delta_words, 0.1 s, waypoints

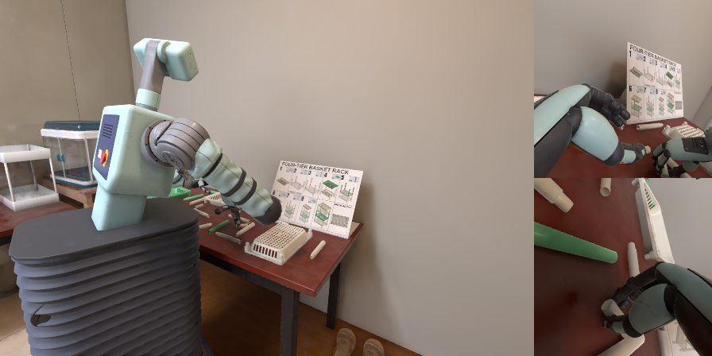R -119 484 1083, 25 97 5, -19 0 98, 14, tips 13 23 105, 20 49 107, 5 50 106. L -249 353 1179, 70 37 -60, -69 13 -72, 36, tips 13 -15 104, 18 -64 105, 3 -63 105. Base. Camera 1109, 0 24 97, 100 -2 0

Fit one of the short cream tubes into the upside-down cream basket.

R up 4 tipnear 1 close 13t500512496i498494496m500496496 L right 1 tipaway 0 open 1t500501500i500499499m500500500 B501500500
